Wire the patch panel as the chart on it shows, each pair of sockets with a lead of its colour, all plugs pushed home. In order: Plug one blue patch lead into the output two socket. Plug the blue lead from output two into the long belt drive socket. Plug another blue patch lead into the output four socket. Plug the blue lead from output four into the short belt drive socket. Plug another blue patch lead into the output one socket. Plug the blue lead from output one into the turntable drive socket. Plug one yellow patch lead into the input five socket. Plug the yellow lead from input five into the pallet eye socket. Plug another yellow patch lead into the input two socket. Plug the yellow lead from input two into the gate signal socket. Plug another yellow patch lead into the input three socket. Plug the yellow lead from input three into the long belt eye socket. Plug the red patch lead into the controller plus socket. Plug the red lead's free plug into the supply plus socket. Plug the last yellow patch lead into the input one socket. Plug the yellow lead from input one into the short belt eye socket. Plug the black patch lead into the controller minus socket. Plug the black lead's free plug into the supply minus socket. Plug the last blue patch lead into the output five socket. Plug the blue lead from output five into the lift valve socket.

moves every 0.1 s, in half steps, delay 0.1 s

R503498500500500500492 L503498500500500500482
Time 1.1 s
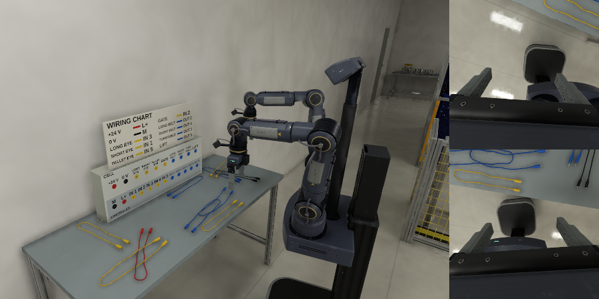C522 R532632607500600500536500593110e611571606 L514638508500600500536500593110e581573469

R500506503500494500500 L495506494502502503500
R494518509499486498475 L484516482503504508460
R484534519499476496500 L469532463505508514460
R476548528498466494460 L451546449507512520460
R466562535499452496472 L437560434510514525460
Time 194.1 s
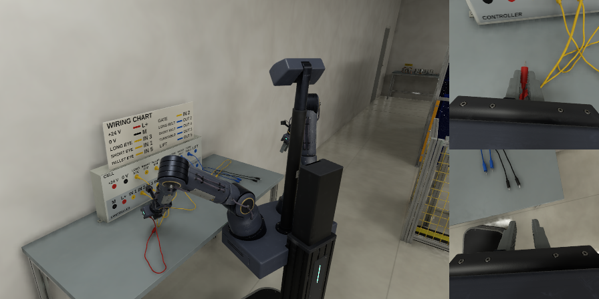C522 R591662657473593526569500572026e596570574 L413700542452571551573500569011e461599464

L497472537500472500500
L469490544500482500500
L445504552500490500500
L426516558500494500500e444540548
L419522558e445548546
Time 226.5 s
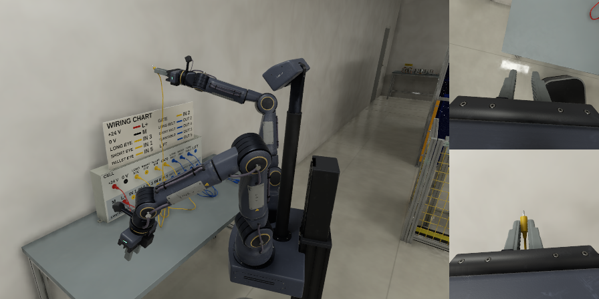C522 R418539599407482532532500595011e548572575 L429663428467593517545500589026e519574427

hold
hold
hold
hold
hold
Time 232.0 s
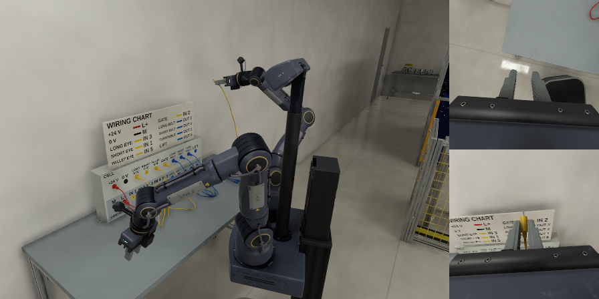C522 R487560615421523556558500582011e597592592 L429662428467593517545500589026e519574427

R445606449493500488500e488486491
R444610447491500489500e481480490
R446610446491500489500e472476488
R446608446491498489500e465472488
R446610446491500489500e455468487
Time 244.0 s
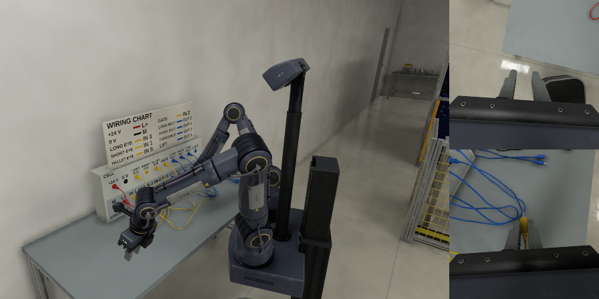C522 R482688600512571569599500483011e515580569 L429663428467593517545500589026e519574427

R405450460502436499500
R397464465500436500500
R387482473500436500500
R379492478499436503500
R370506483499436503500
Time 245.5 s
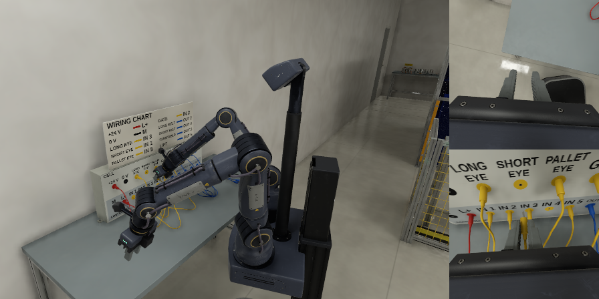C522 R409681595442571541558500582011e503589575 L429663428467593517545500589026e519574427

hold
hold
hold
R494490506
R485480511
R479478516
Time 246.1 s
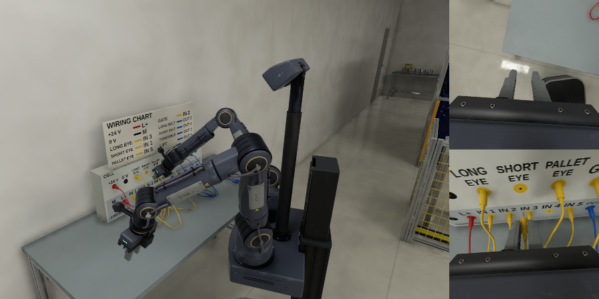C522 R407679596443571541558500581011e503589576 L429663428467593517545500589026e519574427

R478484517
R478490517
R481494515501500502500
R486496512
R489496509
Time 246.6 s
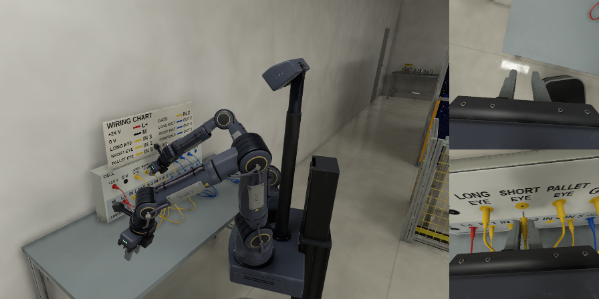C522 R402677600442570541558500581011e501592578 L429663428467593517545500589026e519574427

R491498508
R492498509
R490498510
R488496511
R487496514502500503500
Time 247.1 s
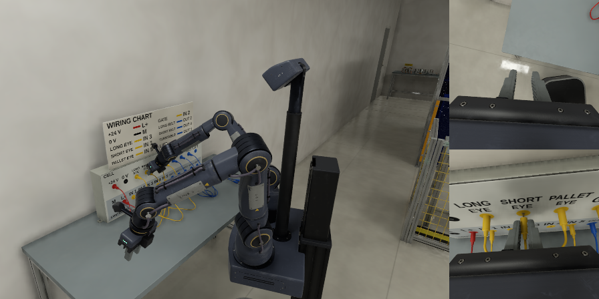C522 R399677602443571541558500581011e500594579 L429662428467593517545500589026e519574427

R486496515
R486496515505500504500
R482496517503502505500
hold
R489496513503500505500
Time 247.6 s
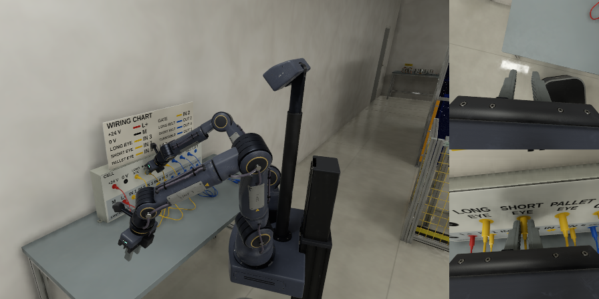C522 R397677603442570542558500581011e498595579 L429662428467593517545500589026e519574427

hold
hold
R495496507
R500498504502500503515
hold
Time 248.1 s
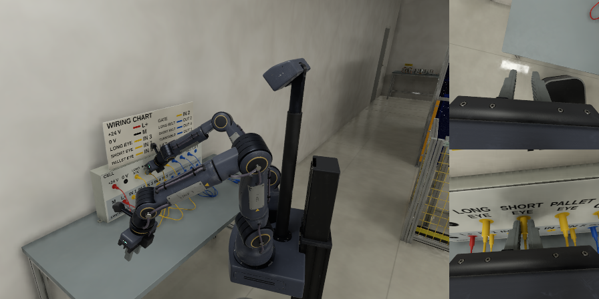C522 R397677603442570542558500581011e498595579 L429663428467593517545500589026e519574427

hold
hold
hold
hold
R505494497
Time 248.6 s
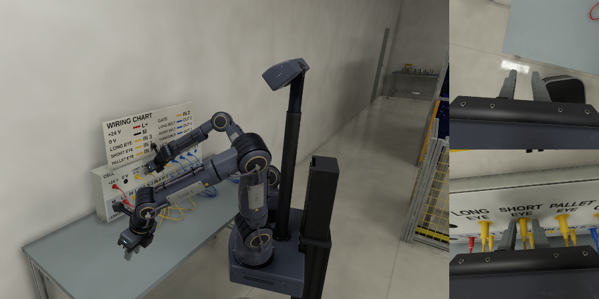C522 R397677604441569542558500581026e498595578 L429663428467593517545500589026e519574427

R514484492
R523472484
R542460473
R558456464501502502500
R573466474500512500500e551458489
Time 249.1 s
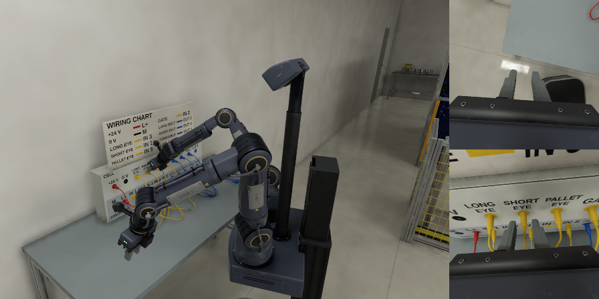C522 R405670598441568543558500581026e506587576 L429663428467593517545500589026e519574427

R586480490500524500500
R604498516500540500500
R618516536499554498500
R623524549499562498500
R627528552499564498500
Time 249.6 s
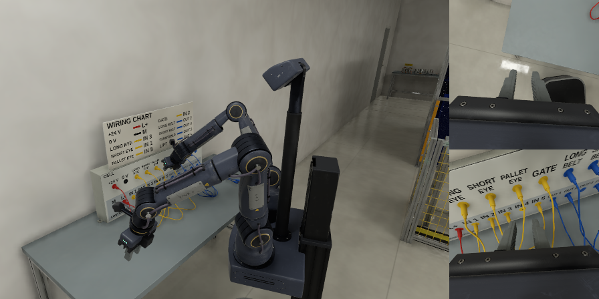C522 R428669601456569558580500560026e514581573 L429663428467593517545500589026e519574427

R628528551500566500500
R630528550500566500500
R627528549500566500500
R627526549499564498500
R625528548499564498500
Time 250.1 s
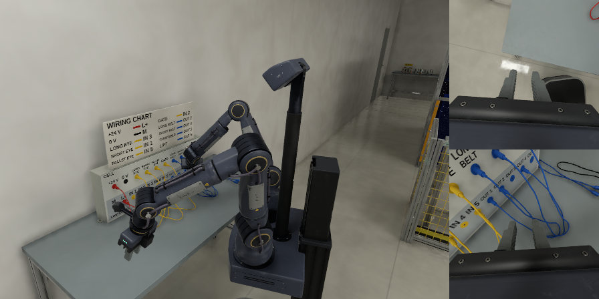C522 R463677615498569572600500502026e518579573 L429663428467593517545500589026e519574427

R619526549500564500500
R617528550500566500500
R612526551498566501500
R605526550497562499500
R602526552500562500500
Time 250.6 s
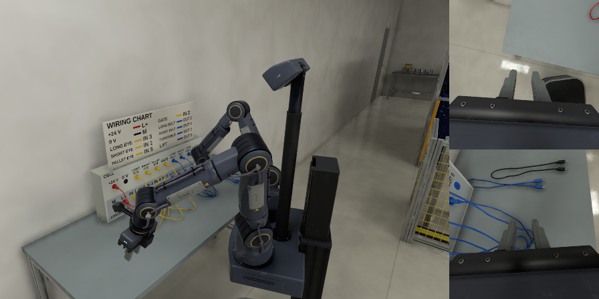C522 R489683626533570563588501453026e517581577 L429663428467593517545500589026e519574427

R601526555500562500500
R595526553500562500500e494526550
R592526555498562501500e494532554
R589526557498564501500e491538556
R583526560500562500500e490542559
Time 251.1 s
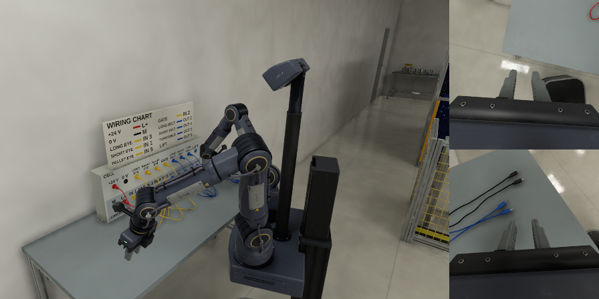C522 R513690641562570535549500413026e515587588 L429663428467593517545500589026e519574427

R576526560500562500500
R575526563501562502500
R571526563501562502500
R569526564501562502500
R566526563500562500500
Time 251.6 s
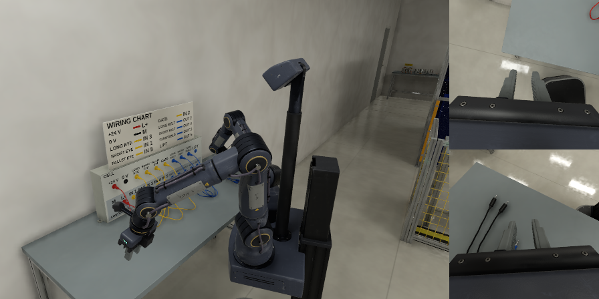C522 R534698658571570493490500400026e514604608 L429662429467593517545500589026e519574427

R566526563500562500500
R563528558501558502500
R557532548501548502500
R552536535501538502500
R537534516501524502500
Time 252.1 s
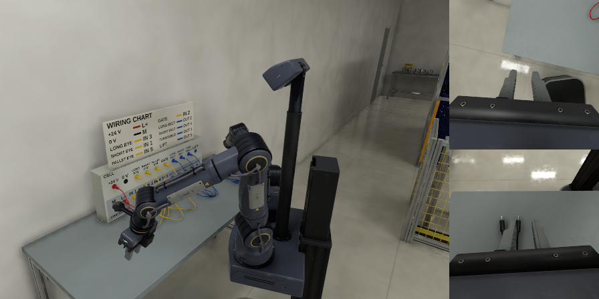C522 R549706672559571461446500416026e523627626 L429662429467593517545500589026e519574427

R525526504502512499500
R514518496502504499500
R507510496
R503502498
hold
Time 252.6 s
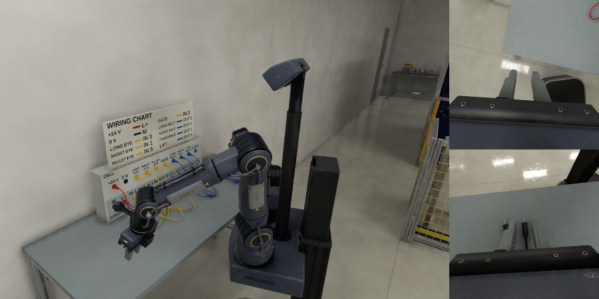C522 R552711672557571458441500419026e525631629 L429662429467593517545500589026e519574427

hold
R501498497
R501500497
R502510496
R504524495
R506536494498498501500
R507542496
R505536497500498500500
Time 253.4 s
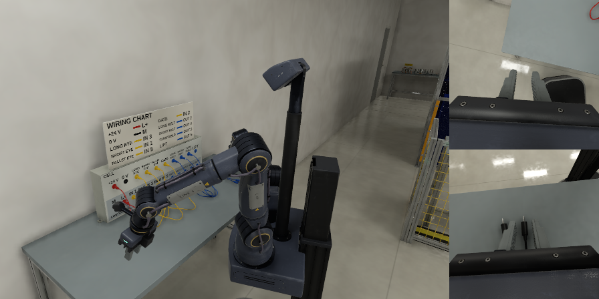C522 R553716672557571458442500419026e525635630 L429662429467593517545500589026e519574427

R502526499
hold
hold
R501498497
R501500497500500500474
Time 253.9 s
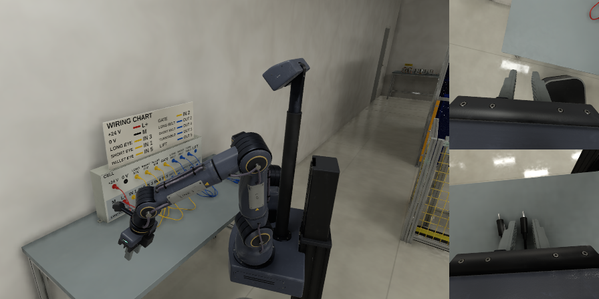C522 R553721672558571459442500419026e525637630 L429662429467593517545500589026e519574427

hold
hold
hold
hold
hold
